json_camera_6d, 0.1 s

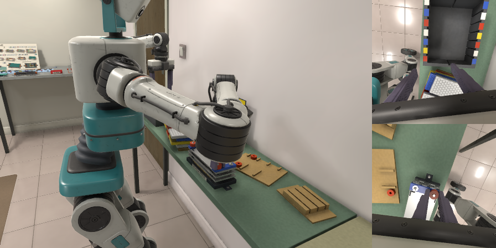R 104 129 801, -3 93 37, -82 19 -54, 23. L -125 -160 1260, -3 93 37, 77 -22 60, 91. Base. Camera 500, 2 -93 -37
{"right": {"position": [0.104, 0.129, 0.801], "rotation": [0.570, 0.319, -0.758, -0.822, 0.193, -0.536], "gripper": 0.023}, "left": {"position": [-0.125, -0.160, 1.260], "rotation": [-0.643, -0.303, 0.703, 0.765, -0.222, 0.604], "gripper": 0.091}, "base": [0.000, 0.000, 0.000]}

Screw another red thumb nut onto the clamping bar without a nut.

{"right": {"position": [0.105, 0.129, 0.801], "rotation": [0.209, 0.369, -0.906, -0.978, 0.055, -0.203], "gripper": 0.038}, "left": {"position": [-0.125, -0.159, 1.260], "rotation": [-0.643, -0.302, 0.703, 0.765, -0.221, 0.605], "gripper": 0.091}, "base": [0.000, 0.000, 0.000]}
